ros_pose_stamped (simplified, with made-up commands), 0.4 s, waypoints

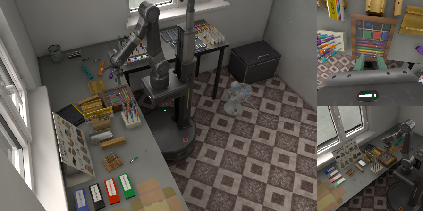R 374 -26 190, 0 3 -100, 14 -99 -3, 34. Base. Camera 735 1463 1514, -28 -63 -72, -90 43 -2
pose: {position: {x: 0.3738, y: -0.0260, z: 0.1901}, orientation: {x: -0.998, y: -0.069, z: -0.002, w: 0.015}}
gripper: {position: 0.0336}
base: {forward: 0.0000, left: 0.0000, turn_left: 0.000}

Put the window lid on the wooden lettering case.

pose: {position: {x: 0.3707, y: -0.0254, z: 0.2019}, orientation: {x: -0.997, y: -0.069, z: 0.000, w: 0.015}}
base: {forward: 0.0000, left: 0.0001, turn_left: 0.000}
